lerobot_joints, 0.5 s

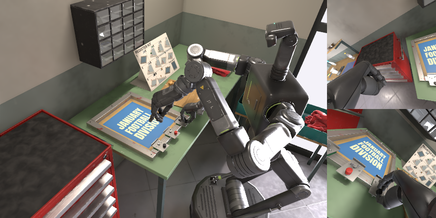R joints 96 25 -119 133 47 -102 145, 358 -126 64, 7 -4 -100, 85 -52 8, 16, tips 14 32 124, 23 63 125, 6 64 125, -10 43 56, -22 42 51. L joints 105 49 -62 98 75 -100 44, 504 249 401, 0 0 -100, -100 0 0, 0, tips 13 -49 121, 21 -45 123, 5 -50 125, -12 -51 122, -28 -88 110. Torso joints 284. Base. Camera 515 948 975, -1 -79 -61, -100 -2 5
{"right_j1.pos": 95.6, "right_j2.pos": 24.7, "right_j3.pos": -119.0, "right_j4.pos": 133.1, "right_j5.pos": 47.4, "right_j6.pos": -102.4, "right_j7.pos": 144.9, "right_grip.pos": 17, "right_thumb_x.pos": 14.3, "right_thumb_y.pos": 32.4, "right_thumb_z.pos": 124.3, "right_index_x.pos": 23.3, "right_index_y.pos": 63.0, "right_index_z.pos": 125.4, "right_middle_x.pos": 5.5, "right_middle_y.pos": 63.6, "right_middle_z.pos": 124.9, "right_ring_x.pos": -9.6, "right_ring_y.pos": 42.5, "right_ring_z.pos": 56.1, "right_little_x.pos": -21.9, "right_little_y.pos": 41.8, "right_little_z.pos": 50.9, "left_j1.pos": 105.0, "left_j2.pos": 48.6, "left_j3.pos": -62.5, "left_j4.pos": 98.1, "left_j5.pos": 75.1, "left_j6.pos": -100.3, "left_j7.pos": 44.1, "left_grip.pos": 0, "left_thumb_x.pos": 13.0, "left_thumb_y.pos": -49.2, "left_thumb_z.pos": 121.0, "left_index_x.pos": 20.9, "left_index_y.pos": -45.0, "left_index_z.pos": 123.2, "left_middle_x.pos": 5.1, "left_middle_y.pos": -50.4, "left_middle_z.pos": 124.6, "left_ring_x.pos": -12.1, "left_ring_y.pos": -50.8, "left_ring_z.pos": 121.7, "left_little_x.pos": -27.6, "left_little_y.pos": -88.1, "left_little_z.pos": 109.6, "t1.pos": 283.8, "forward.pos": 0.0, "left.pos": 0.0, "turn_left.pos": 0.0}

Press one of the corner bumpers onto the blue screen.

{"right_j1.pos": 99.4, "right_j2.pos": 25.6, "right_j3.pos": -116.1, "right_j4.pos": 135.1, "right_j5.pos": 52.2, "right_j6.pos": -103.1, "right_j7.pos": 143.7, "right_grip.pos": 18, "right_thumb_x.pos": 14.8, "right_thumb_y.pos": 30.9, "right_thumb_z.pos": 124.3, "right_index_x.pos": 23.2, "right_index_y.pos": 63.0, "right_index_z.pos": 125.3, "right_middle_x.pos": 5.5, "right_middle_y.pos": 63.1, "right_middle_z.pos": 125.0, "right_ring_x.pos": -9.6, "right_ring_y.pos": 39.9, "right_ring_z.pos": 60.7, "right_little_x.pos": -21.4, "right_little_y.pos": 40.2, "right_little_z.pos": 54.0, "left_j1.pos": 105.0, "left_j2.pos": 48.6, "left_j3.pos": -62.5, "left_j4.pos": 98.1, "left_j5.pos": 75.1, "left_j6.pos": -100.3, "left_j7.pos": 44.2, "left_grip.pos": 1, "left_thumb_x.pos": 21.1, "left_thumb_y.pos": -82.4, "left_thumb_z.pos": 98.2, "left_index_x.pos": 19.0, "left_index_y.pos": -27.4, "left_index_z.pos": 113.1, "left_middle_x.pos": 4.9, "left_middle_y.pos": -38.3, "left_middle_z.pos": 118.3, "left_ring_x.pos": -12.2, "left_ring_y.pos": -51.2, "left_ring_z.pos": 121.8, "left_little_x.pos": -27.5, "left_little_y.pos": -87.5, "left_little_z.pos": 110.1, "t1.pos": 284.2, "forward.pos": 0.0, "left.pos": -0.1, "turn_left.pos": 0.0}
